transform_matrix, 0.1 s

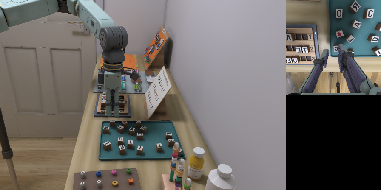R 647 131 67, 0 1 -100, 37 -93 -1, 24. Base. Camera 942 -554 493, -24 86 -44, 95 30 6
matrix: 0.930 0.368 -0.004 0.647 0.368 -0.930 0.005 0.131 -0.001 -0.006 -1.000 0.067; gripper: 0.024
base: 0.000 0.000 0.000

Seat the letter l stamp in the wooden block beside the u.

matrix: 0.718 0.696 0.002 0.666 0.696 -0.718 -0.001 0.110 0.000 0.002 -1.000 0.063
